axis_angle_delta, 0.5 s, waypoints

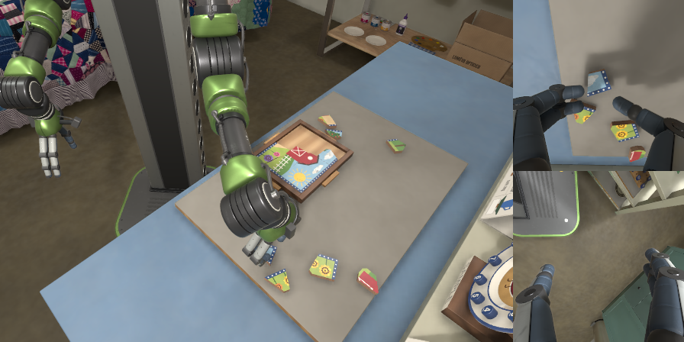R 238 -196 794, 24 4 -97, 96 12 24, 126, tips 0 -75 146, 12 74 147, -12 74 147. L 515 401 856, 0 0 -100, -71 71 0, 36, tips 0 27 129, 12 -26 131, -12 -26 131. Base. Camera 848 351 1496, -65 1 -76, -4 100 5

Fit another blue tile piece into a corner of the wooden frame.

right position: 0.0 0.0 0.0; rotation: -0.20 -0.98 -0.03 0.1; index: 0.0 0.0 0.0; middle: 0.0 0.0 0.0
left position: -0.1 -0.1 -2.9; rotation: 0.09 -0.82 0.56 0.1; gripper: 3.7; thumb: 0.0 0.0 0.0; index: 0.0 -0.1 0.0; middle: 0.0 -0.1 0.0
base: 0.0 0.0 0.0
